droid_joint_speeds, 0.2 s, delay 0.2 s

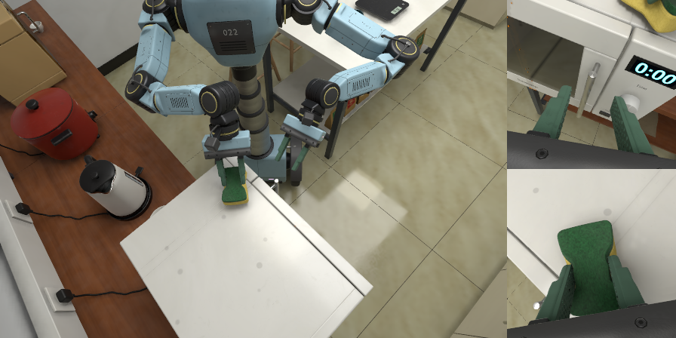R joints 84 2 -65 75 -135 93 55, 590 42 329, 59 6 -80, 12 -99 1, 38. L joints 59 60 -58 124 -127 52 32, 504 179 266, 69 -45 -57, -54 -84 0, 46. Torso joints 352. Camera 880 179 969, -44 -12 -89, -6 99 -11

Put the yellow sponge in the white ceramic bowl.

[0.05, 0.39, 0.13, 0.31, 0.15, 0.23, -0.02, 0.67, 0.00, 0.01, 0.00, 0.00, 0.01, -0.01, -0.01, 0.59, 0.000]
